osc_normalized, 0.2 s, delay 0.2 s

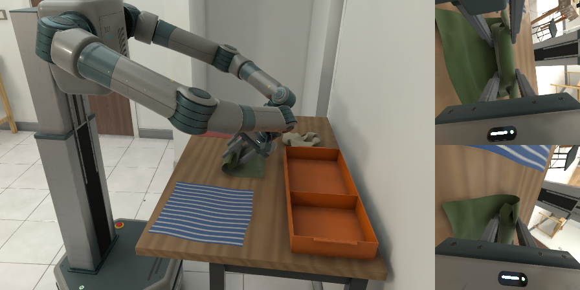R 536 -64 35, -64 24 -73, -74 3 67, 44. L 541 30 36, -66 -18 -73, -75 3 66, 44. Base. Camera 639 -1117 625, -13 88 -45, 99 14 -1

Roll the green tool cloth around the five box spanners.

[-0.007, 0.001, 0.010, -0.004, 0.136, 0.010, 0.37, -0.014, 0.000, 0.009, 0.006, 0.124, 0.013, 0.39, 0.000, 0.000, 0.000]
